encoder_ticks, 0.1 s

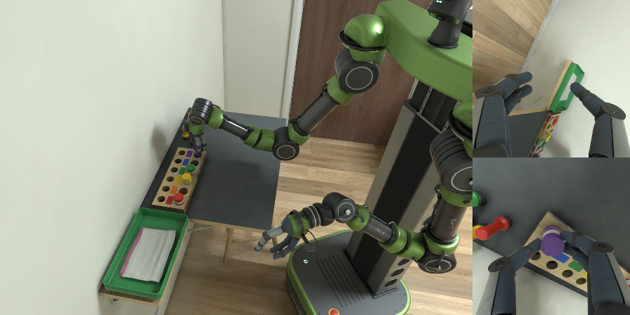R joints 23 24 95 -32 -93 -134, 563 -487 75, 0 0 -100, -21 98 0, 27, tips 0 -22 145, 12 21 147, -12 22 147. L joints -28 -17 139 -41 -46 -146, 499 110 162, 71 0 -71, 71 0 71, 60, tips 0 39 145, 12 -38 146, -12 -38 147. Torso joints 506. Base. Camera 764 595 1045, -24 -68 -69, -95 33 0
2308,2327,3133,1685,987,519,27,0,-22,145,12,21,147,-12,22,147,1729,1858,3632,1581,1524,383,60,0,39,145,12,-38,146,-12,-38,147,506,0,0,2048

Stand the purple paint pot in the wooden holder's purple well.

2308,2325,3131,1685,989,521,12,0,-12,142,12,13,145,-12,13,145,1729,1858,3632,1581,1524,383,60,0,39,145,12,-38,146,-12,-38,147,506,0,0,2048
